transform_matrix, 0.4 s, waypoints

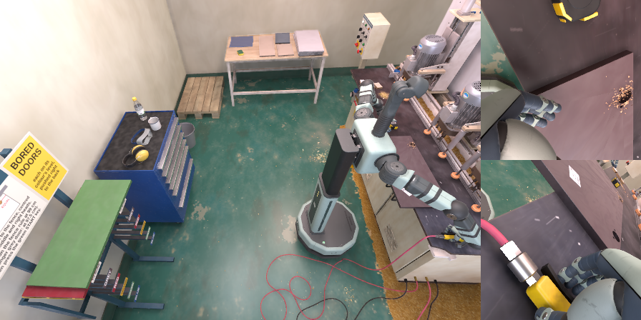R 471 -406 17, -1 0 -100, 5 100 0, 33, tips 14 25 103, 17 64 105, 2 77 105, -10 76 102. L 444 423 124, 49 -87 -5, 3 -4 100, 81, tips 13 11 103, 18 -89 104, 3 -90 106, -10 -90 102. Base. Camera -630 -940 1452, -5 64 -77, 100 -1 -8
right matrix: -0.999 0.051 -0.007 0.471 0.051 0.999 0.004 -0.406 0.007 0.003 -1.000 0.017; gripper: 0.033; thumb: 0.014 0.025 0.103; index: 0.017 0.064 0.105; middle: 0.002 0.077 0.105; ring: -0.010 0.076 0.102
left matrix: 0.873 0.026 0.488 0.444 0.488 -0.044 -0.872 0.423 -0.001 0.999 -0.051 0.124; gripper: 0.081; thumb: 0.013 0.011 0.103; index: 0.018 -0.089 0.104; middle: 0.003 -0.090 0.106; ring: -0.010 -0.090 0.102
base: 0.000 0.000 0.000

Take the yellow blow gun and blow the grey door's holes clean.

right matrix: -0.999 0.045 -0.008 0.471 0.045 0.999 0.004 -0.405 0.008 0.003 -1.000 0.017; gripper: 0.035; thumb: 0.014 0.023 0.103; index: 0.017 0.065 0.105; middle: 0.002 0.078 0.104; ring: -0.010 0.078 0.102
left matrix: 0.873 0.026 0.487 0.444 0.488 -0.043 -0.872 0.423 -0.002 0.999 -0.050 0.124
